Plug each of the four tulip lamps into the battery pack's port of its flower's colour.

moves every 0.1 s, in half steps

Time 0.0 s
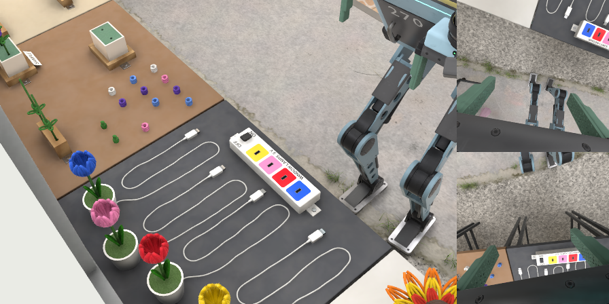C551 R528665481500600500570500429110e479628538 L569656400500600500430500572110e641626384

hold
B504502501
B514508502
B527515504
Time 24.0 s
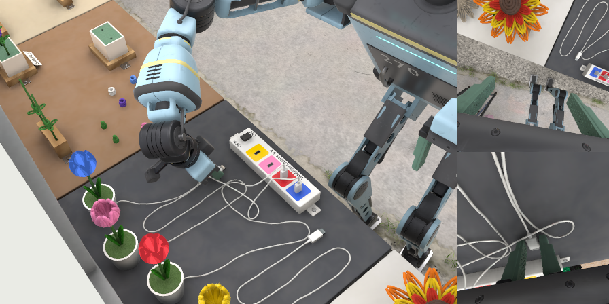C551 R469731424537588529440500580021e461660481 L562656359500600500428500569110e635626346

R500500500500500500490
R500500500500500500490
R500500500500500500491
R500500500500500500492
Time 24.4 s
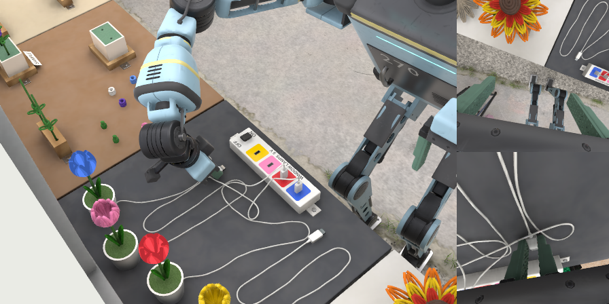C551 R469731424537588529440500580015e461660481 L562656359500600500428500569110e635626346

R500500500500500500492
R500500500500500500493
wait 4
R502496501492496500500
R505492503482488501500
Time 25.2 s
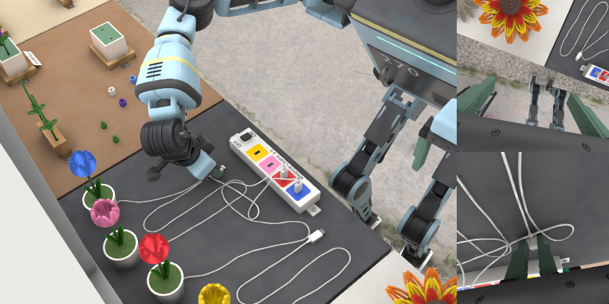C551 R469730424536590526438503578015e461660482 L562656359500600500428500569110e635626346

R509482502470478503500
R513476502457470504500e487476569
R520468502447462505500
R523464501440456508500
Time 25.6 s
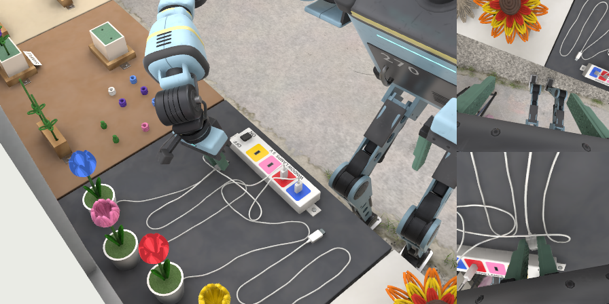C551 R473724425528596501420523555015e458655497 L562656359500600500428500569110e635626346

R529464500437454506500
R534464496437454506500
R539470492437454506500
R543474491437454506500
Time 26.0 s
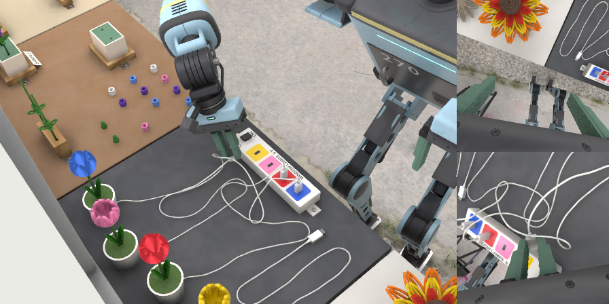C551 R480717424528589465406533509015e458658517 L562656359500600500428500569110e635626346

R548480494437454504500
R551486495437456506500
R549494498439456506500
R546500501441458505500
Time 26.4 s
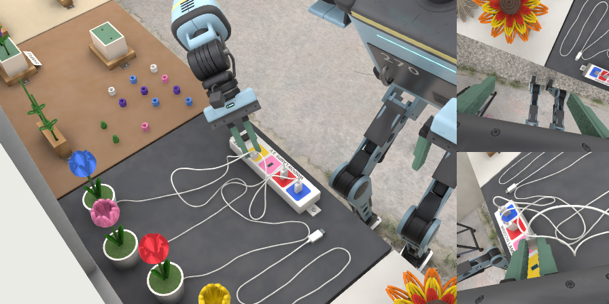C551 R491715423541568439409521464015e461666531 L562656359500600500428500569110e635626346

R540504502445462506500
R537508504452466506500
R526508503464474505500
R515508500478484502500
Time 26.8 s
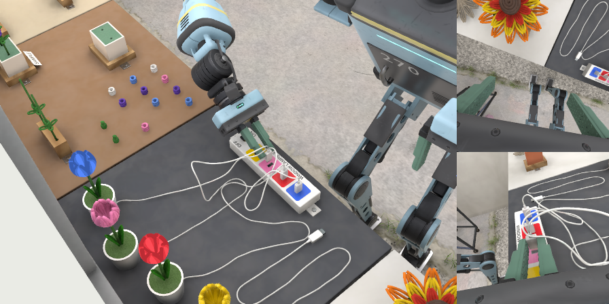C551 R498716423553549430420503441015e464673537 L562656359500600500428500569110e635626346

R508506500489492503500
R504502501496496501500
R500500500
hold
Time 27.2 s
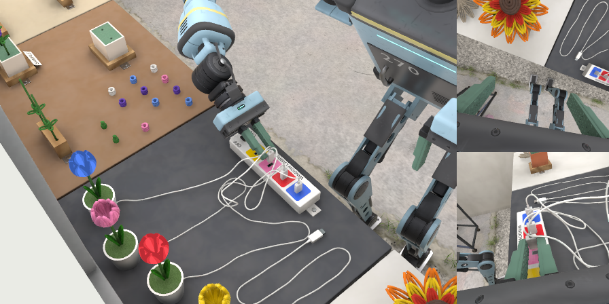C551 R498717423554547430421500438015e464675537 L562656359500600500428500569110e635626346

hold
R500502500
R500510500
R501520502
